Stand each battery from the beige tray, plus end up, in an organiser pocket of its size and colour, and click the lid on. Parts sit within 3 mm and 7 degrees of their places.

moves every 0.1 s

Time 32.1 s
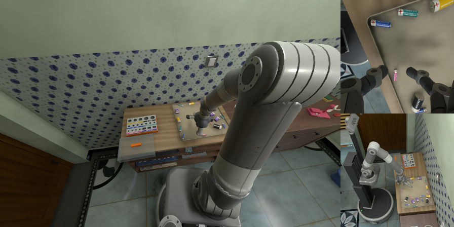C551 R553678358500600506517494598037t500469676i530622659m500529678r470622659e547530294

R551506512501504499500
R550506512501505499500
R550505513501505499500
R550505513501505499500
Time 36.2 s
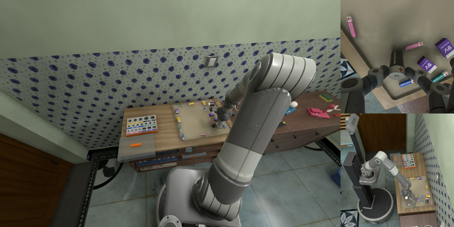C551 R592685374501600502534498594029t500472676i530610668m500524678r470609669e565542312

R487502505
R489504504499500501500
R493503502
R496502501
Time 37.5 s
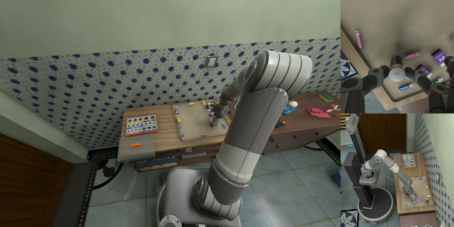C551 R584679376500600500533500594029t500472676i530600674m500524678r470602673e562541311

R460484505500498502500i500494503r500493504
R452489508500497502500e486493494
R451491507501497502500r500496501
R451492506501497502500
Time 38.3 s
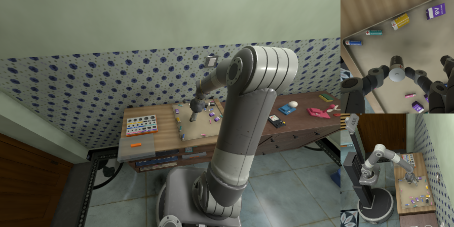C551 R541672382494600502523500597029t500472676i530596676m500524678r470594676e548536308

R451494507500497503500
R451495507500497502500
R451495507501497502500
R451496507501497502500
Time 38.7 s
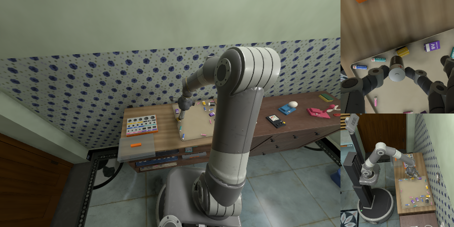C551 R519670385491600502519500598029t500472676i530596676m500524678r470594676e541537310

R451497507501497503500
R451498507500496503500
R450497507500496502500
R450498507501497502500
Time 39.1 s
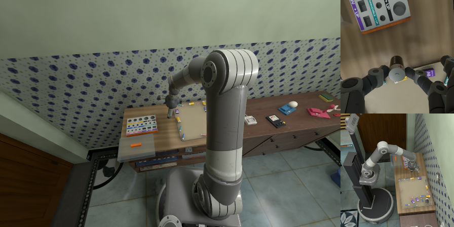C551 R497669388488599501514500599029t500472676i530596676m500524678r470594676e534540313

R451498507501497503500
R452498507500497503500
R452499507500497502500
R452501506501497502500
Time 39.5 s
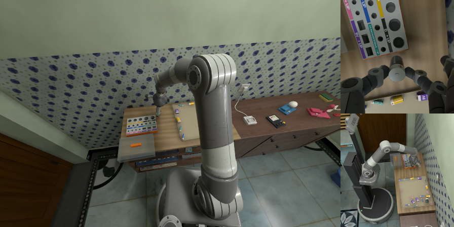C551 R478669391486599501510501600029t500472676i530596676m500524678r470594676e526545318

R457503505501498502500
R473508504501498502500
R489513502
R498510501
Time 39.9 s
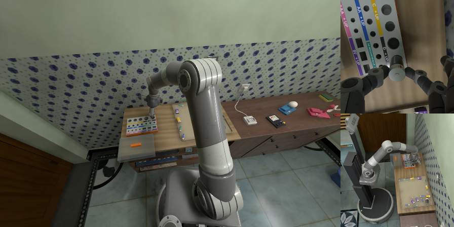C551 R465673392484599501507500600029t500472676i530596676m500524678r470594676e521550322

hold
hold
hold
R501503500500500499500
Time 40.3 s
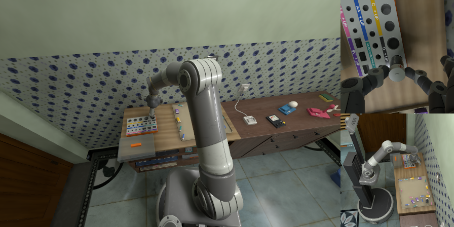C551 R465674393483599501507500600029t500472676i530596676m500524678r470594676e521550323

R501506500500500498500t500506499m500492498r500502500
R500507500501500498500t500505499i500502499r500503499
R500507500501500498500i500504498r500504498
R501505499i500505498m500492498r500504498
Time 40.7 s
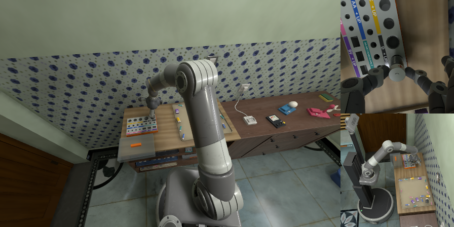C551 R465677393486599502507499600029t500472676i530598675m500525678r470598675e519551323

R501504500i500505498r500505498
R503503500i500503498m500493498
R504502500i500502498r500503499
R502503500i500502498r500502499
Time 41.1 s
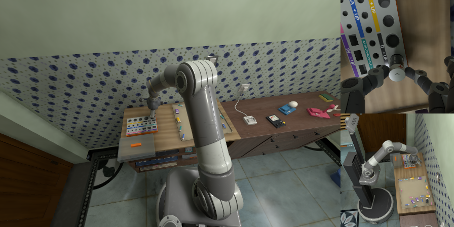C551 R466678393487599502507499600029t500472676i530602673m500525679r470603673e519552324

R499505499t500504499
R496505499i500502499r500501499
R494503500
R494502500
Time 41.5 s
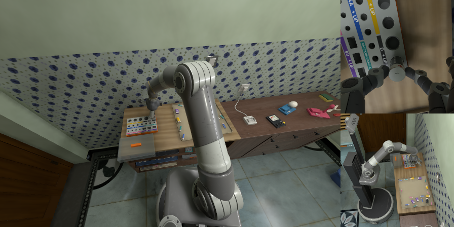C551 R464680393487599502507499600029t500472676i530604671m500525679r470604672e518553325

R495504500
R498510500
R500514500
R500510500
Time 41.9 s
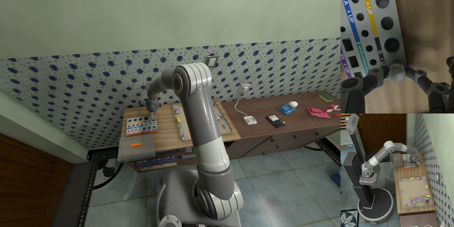C551 R463684393487599502507499600029t500472676i530604671m500525679r470604672e516555326

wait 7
Rt500502499m500496499
Rt500499500m500499500
Rt500498500m500502500
Rt500497500m500503500
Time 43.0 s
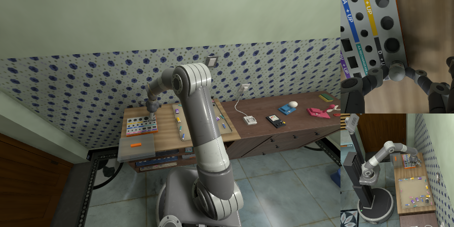C551 R463685393487599502507499600031t500471676i530604671m500525679r470604672e516555327

hold
Ri500501499m500503500r500501499
Rt500500499i500510494m500501500r500511493
Rt500501500i500515490r500514491
